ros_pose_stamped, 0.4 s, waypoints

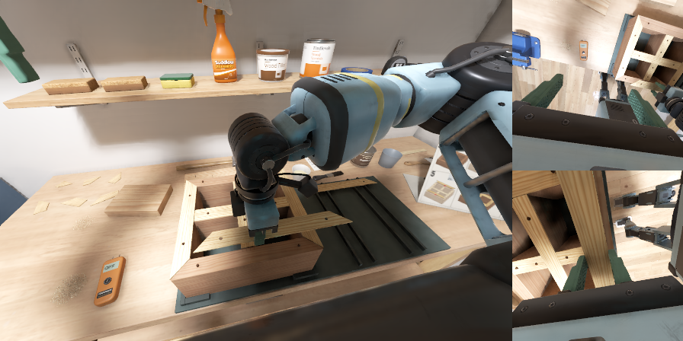R 301 -58 232, 0 0 -100, -100 0 0, 37. L 391 269 524, 0 0 -100, 0 -100 0, 110. Base. Head -12 40. Camera 108 -17 563, 75 -15 -64, -20 -98 0
right_pose: {position: {x: 0.3015, y: -0.0583, z: 0.2323}, orientation: {x: 0.705, y: -0.709, z: -0.001, w: 0.003}}
right_gripper: {position: 0.0367}
left_pose: {position: {x: 0.3906, y: 0.2687, z: 0.5239}, orientation: {x: -1.000, y: 0.000, z: -0.001, w: 0.000}}
left_gripper: {position: 0.1100}
base: {forward: 0.0000, left: 0.0000, turn_left: 0.000}
head: {pan: -0.202, tilt: 0.700}

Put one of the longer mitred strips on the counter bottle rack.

right_pose: {position: {x: 0.2841, y: -0.0030, z: 0.1971}, orientation: {x: 0.706, y: -0.708, z: -0.002, w: 0.000}}
right_gripper: {position: 0.0000}
left_pose: {position: {x: 0.3909, y: 0.2687, z: 0.5240}, orientation: {x: -1.000, y: 0.000, z: -0.001, w: 0.000}}
base: {forward: 0.0000, left: -0.0002, turn_left: 0.000}
